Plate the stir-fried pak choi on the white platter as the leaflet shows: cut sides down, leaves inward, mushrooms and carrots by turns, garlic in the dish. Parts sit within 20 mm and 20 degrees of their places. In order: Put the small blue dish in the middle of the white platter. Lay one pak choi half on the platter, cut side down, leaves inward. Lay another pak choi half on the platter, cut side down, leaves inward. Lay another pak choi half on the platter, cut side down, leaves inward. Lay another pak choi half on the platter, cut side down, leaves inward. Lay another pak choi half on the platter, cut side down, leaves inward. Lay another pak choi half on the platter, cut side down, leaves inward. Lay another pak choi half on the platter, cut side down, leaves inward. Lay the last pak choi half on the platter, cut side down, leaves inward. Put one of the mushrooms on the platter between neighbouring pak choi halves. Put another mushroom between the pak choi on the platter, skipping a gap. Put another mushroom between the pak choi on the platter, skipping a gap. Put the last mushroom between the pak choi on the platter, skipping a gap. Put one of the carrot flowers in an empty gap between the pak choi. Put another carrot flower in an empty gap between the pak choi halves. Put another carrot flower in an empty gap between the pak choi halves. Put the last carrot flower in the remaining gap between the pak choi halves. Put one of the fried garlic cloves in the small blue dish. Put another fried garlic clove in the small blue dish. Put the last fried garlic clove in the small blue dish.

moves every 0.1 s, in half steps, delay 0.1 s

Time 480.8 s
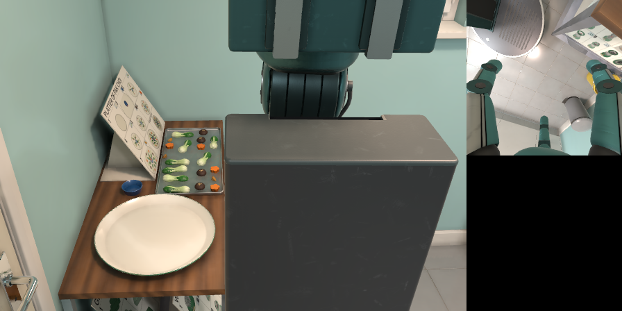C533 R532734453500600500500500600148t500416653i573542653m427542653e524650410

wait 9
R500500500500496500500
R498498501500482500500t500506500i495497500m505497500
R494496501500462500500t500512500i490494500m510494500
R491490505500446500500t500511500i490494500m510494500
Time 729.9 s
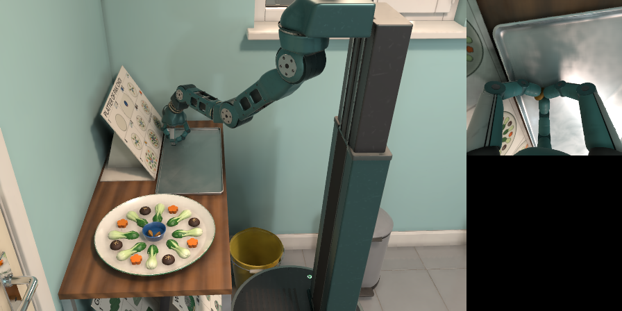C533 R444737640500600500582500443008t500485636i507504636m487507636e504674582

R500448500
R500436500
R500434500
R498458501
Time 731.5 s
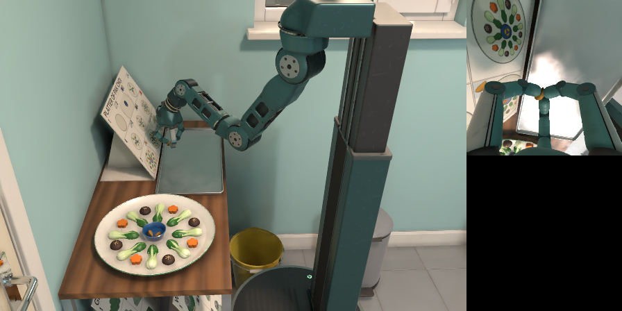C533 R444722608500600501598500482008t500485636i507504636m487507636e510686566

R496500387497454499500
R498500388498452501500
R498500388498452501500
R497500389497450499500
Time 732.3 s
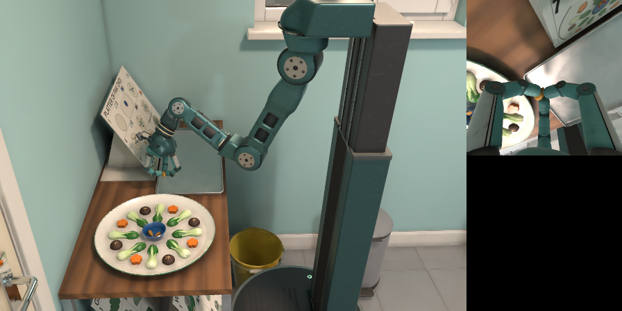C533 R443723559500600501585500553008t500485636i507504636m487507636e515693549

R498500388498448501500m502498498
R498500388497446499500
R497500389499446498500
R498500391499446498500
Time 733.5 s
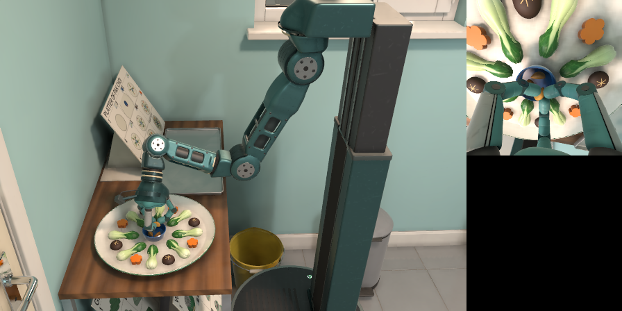C533 R443730507500600500515500599008t500485636i507504636m488507636e508691533

Rt500501500m500499500
Rt500499500i501500500m499500500
Rt500498500i501501500m499501500
Rt500497500i502501500m498501500
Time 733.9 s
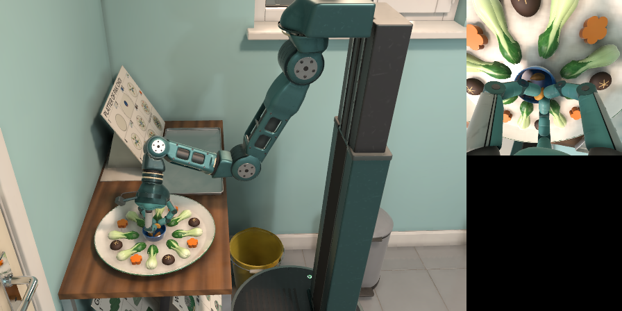C533 R443732507500600499515501599010t500484637i507504636m487508636e509691533

Ri502501500m498501500
Rt500499500i506503500
Rt500501500i506503500m500500501
hold
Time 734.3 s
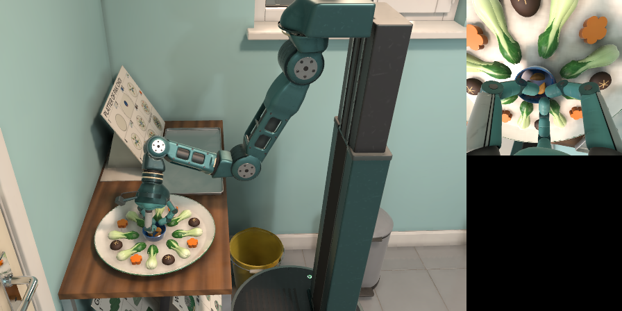C533 R443732507500600499515501599015t500482637i511506636m485509636e509691533

hold
hold
Rm500500499
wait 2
R500484500
R500466504500502500500
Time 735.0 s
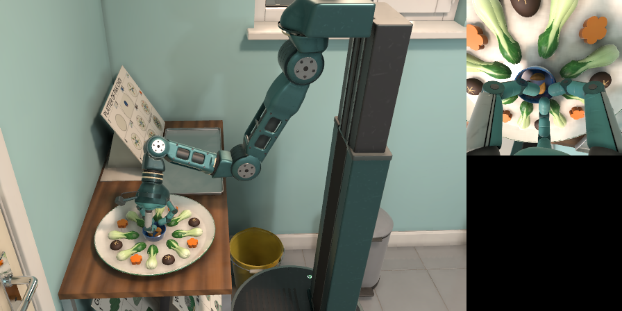C533 R443731507500600499515501599017t500483637i514508636m486508636e509691533

R507456528500510500500
R513454555500518500500t500497500i503502501m497502501
R518462580500526500500t500492500i508504501m492504501
R522474596502534499500t500486501i512507500m488507500
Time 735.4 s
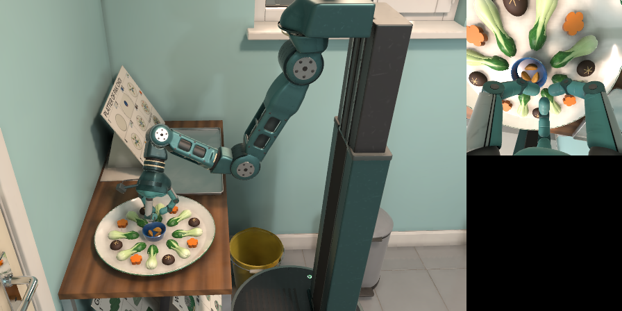C533 R444723513499600499522501598018t500483637i515508636m485509636e509691535

R525482601502538499500t500485504i515509505m485508505
R525484601502538499500t500486508i513507508m487507508
R523484602502538499500
R523482602502538499500
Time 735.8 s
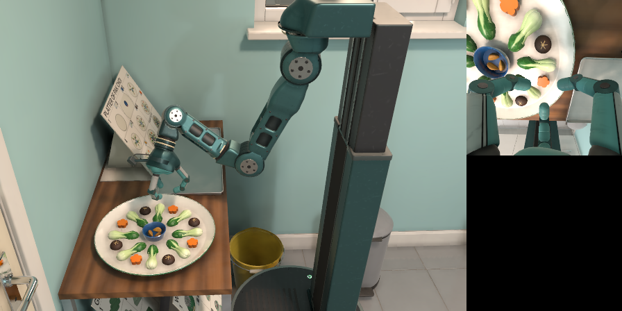C533 R449718535499600500547501588052t500466641i530517641m470517641e514693542

R523484602500538500500t500498502
R523484602500540500500t500500499
R523484602502540499500t500500499
R523484597502538499500
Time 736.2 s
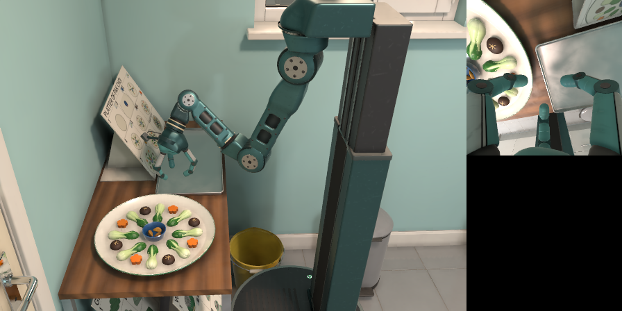C533 R454714557499600499571501571061t500461645i533519645m467519645e517694549

R520486583502534499500
R515488567502526499500
R507494537502514499500
R502498512
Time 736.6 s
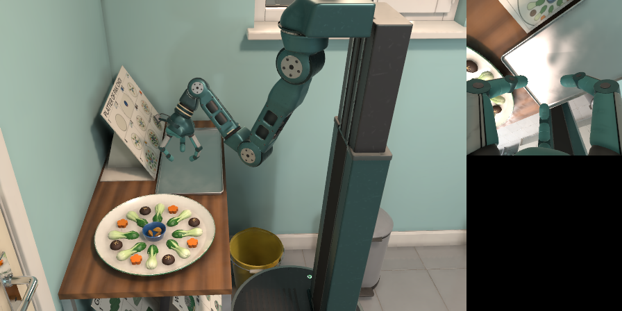C533 R458711575499600500586501551061t500461644i533519645m467519645e518693555

hold
hold
hold
hold
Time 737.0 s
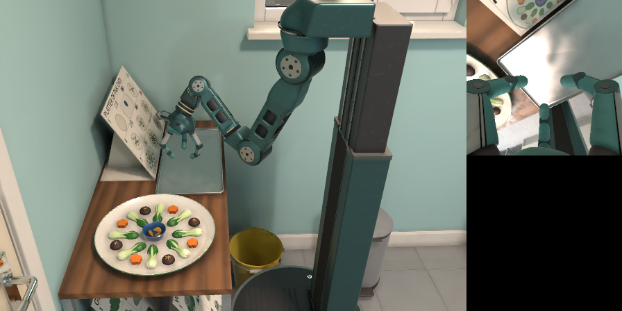C533 R458711577500600500587500549061t500461644i533519645m467519645e518693556

hold
hold
hold
hold
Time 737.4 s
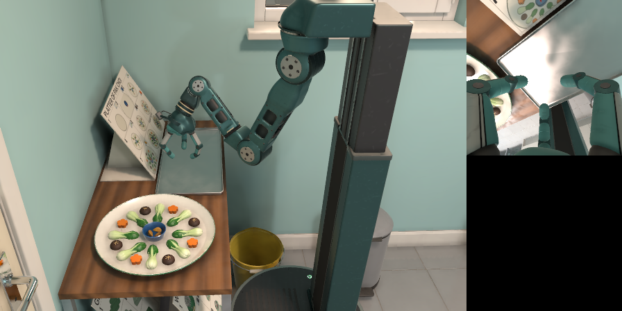C533 R458711577500600500587500549061t500461644i533519645m467519645e518693556

hold
hold
hold
hold
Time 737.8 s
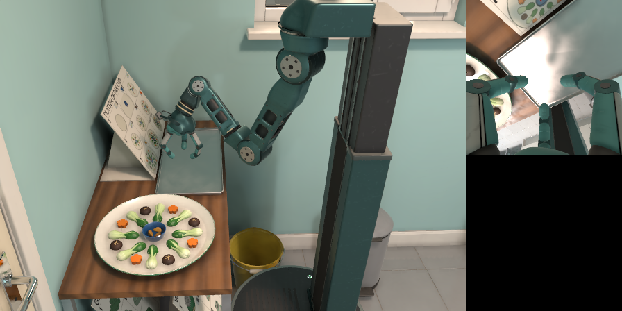C533 R458711577500600500587500549061t500461644i533519645m467519645e518693556

done
